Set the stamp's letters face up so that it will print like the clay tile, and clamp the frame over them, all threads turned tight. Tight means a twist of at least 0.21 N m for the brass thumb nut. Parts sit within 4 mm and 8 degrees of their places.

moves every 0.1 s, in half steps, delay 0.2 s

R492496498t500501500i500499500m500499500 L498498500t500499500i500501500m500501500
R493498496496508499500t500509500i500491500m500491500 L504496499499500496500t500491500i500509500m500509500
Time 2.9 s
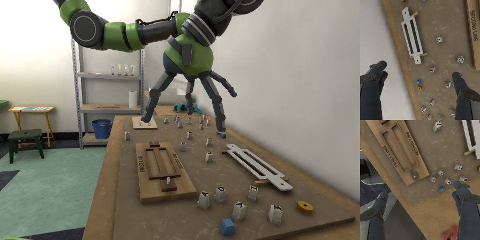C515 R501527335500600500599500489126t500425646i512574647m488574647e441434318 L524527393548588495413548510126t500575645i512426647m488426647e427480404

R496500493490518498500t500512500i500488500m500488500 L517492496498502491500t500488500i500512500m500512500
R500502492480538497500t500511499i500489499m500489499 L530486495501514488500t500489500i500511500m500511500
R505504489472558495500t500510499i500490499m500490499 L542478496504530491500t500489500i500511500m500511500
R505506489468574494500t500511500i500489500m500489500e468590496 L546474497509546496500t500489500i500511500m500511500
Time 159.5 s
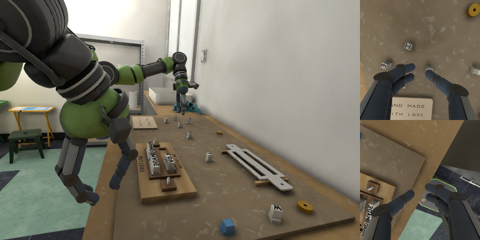C515 R470550309500600500430501429021t500480645i512518647m488519647e385541305 L503552470508600505523504403020t500519645i512482647m488482647e419511444

L460512587499494514500
L469518550
L482522522500500506500
L492522506
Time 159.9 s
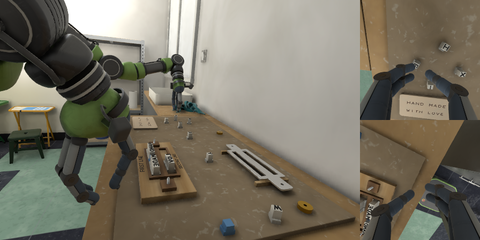C515 R470550310500600500430501429021t500480645i512518647m488519647e385541305 L497553487500600505527504404020t500519645i512482647m488482647e420505453

L496518501
L498512500
hold
L499502498
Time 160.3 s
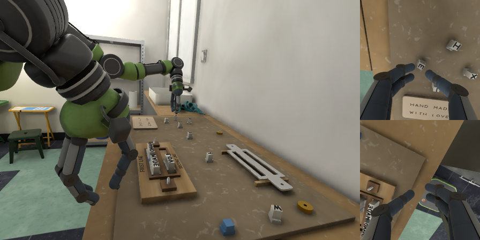C515 R470550310500600500430501429021t500480645i512518647m488519647e385541305 L496557488499600505527505404020t500519645i512482647m488482647e420505453

hold
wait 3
L498498500
L496502499500498500500
L495510497498494500500
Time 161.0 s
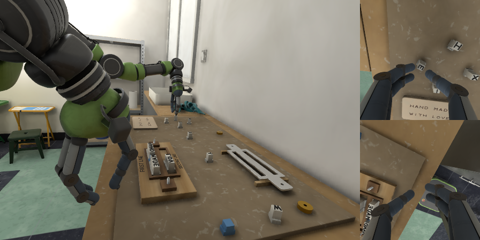C515 R470550310500600500430501429021t500480645i512518647m488519647e385541305 L496558487499600505527505404020t500519645i512482647m488482647e420505453

L493520496
L495528497500494500500
L497528497
L499522498500498500500
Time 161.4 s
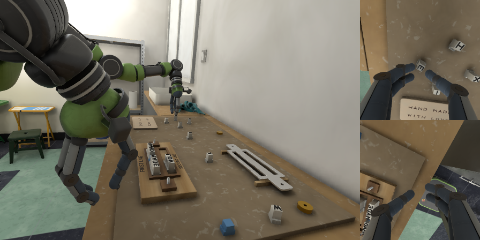C515 R470550310500600500430501429021t500480645i512518647m488519647e385541305 L495560487499600504530504405020t500519645i512482647m488482647e419506453

L499514498
hold
hold
hold
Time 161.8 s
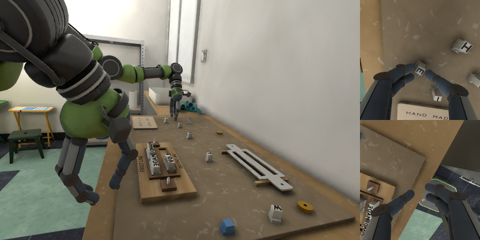C515 R470550310500600500430501429021t500480645i512518647m488519647e385541305 L495564487499600504531504405020t500519645i512482647m488482647e419507453

Lt500495500i500505500m500505500
hold
Lt500495500i500506500m500505500
Lt500499500i500501500m500501500
Lt500496499i500503499m500503499
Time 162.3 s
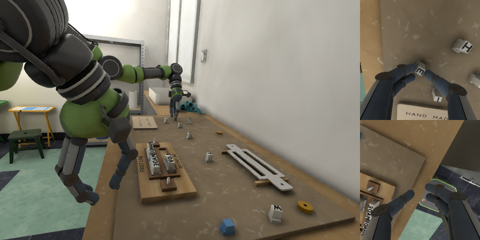C515 R470550310500600500430501429021t500480645i512518647m488519647e385541305 L495564487499600504531504405012t500515645i512486647m488485647e419507453

Lt500496498i500504498
Lt500495498m500503499
Li500505499
hold
